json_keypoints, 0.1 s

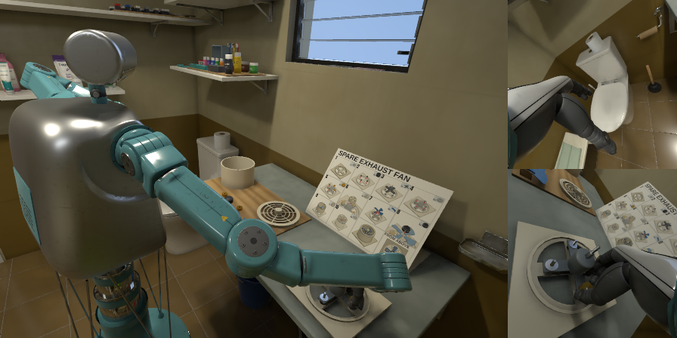R 360 -663 42, 0 1 -100, 86 50 0, 30, tips 22 18 125, 23 67 126, 6 58 125. L 366 446 157, 0 0 -100, -91 -42 0, 96, tips 15 12 123, 21 -106 124, 4 -106 125. Base. Camera -194 -767 627, 69 59 -42, 66 -75 4
{"right": {"points": [359.6, -664.1, 162.2, 338.2, -675.9, 42.1, 381.2, -650.9, 42.3], "thumb": [21.9, 17.7, 125.0], "index": [23.0, 67.0, 126.0], "middle": [6.3, 58.0, 125.2]}, "left": {"points": [365.5, 446.6, 276.6, 313.1, 421.7, 156.5, 418.1, 470.9, 156.6], "thumb": [15.2, 11.9, 123.1], "index": [21.2, -105.6, 124.3], "middle": [4.1, -106.2, 125.3]}, "base": [0.0, 0.0, 0.000]}

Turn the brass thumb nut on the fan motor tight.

{"right": {"points": [358.5, -663.3, 162.0, 344.6, -671.3, 42.0, 373.2, -654.1, 42.1], "thumb": [14.9, 22.0, 124.2], "index": [23.9, 65.0, 125.2], "middle": [6.3, 53.0, 125.2]}, "left": {"points": [365.3, 446.6, 276.7, 313.0, 421.6, 156.7, 418.0, 470.8, 156.7]}, "base": [-0.1, 0.0, 0.000]}
